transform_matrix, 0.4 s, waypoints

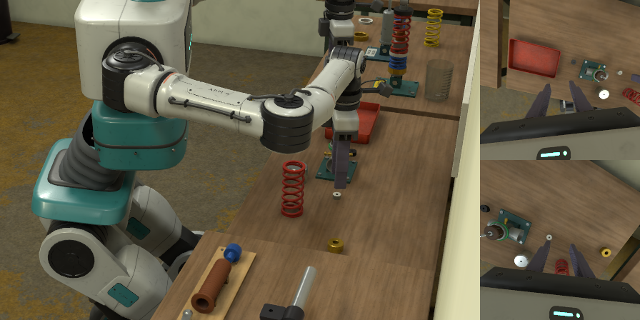R 463 -104 78, 0 0 -100, 0 -100 0, 50. L 480 189 165, 0 0 -100, 8 -100 0, 48. Base. Camera 249 -1573 932, 0 87 -49, 100 0 0
right matrix: 1.000 0.001 0.003 0.463 0.001 -1.000 0.002 -0.104 0.003 -0.002 -1.000 0.078; gripper: 0.050
left matrix: 0.997 0.079 -0.002 0.480 0.079 -0.997 0.001 0.189 -0.002 -0.001 -1.000 0.165; gripper: 0.048
base: 0.000 0.000 0.000

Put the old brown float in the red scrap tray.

right matrix: 1.000 0.000 -0.002 0.442 0.000 -1.000 0.002 -0.254 -0.002 -0.002 -1.000 0.072; gripper: 0.058
left matrix: 0.997 0.078 0.000 0.480 0.078 -0.997 -0.003 0.052 0.000 0.003 -1.000 0.142
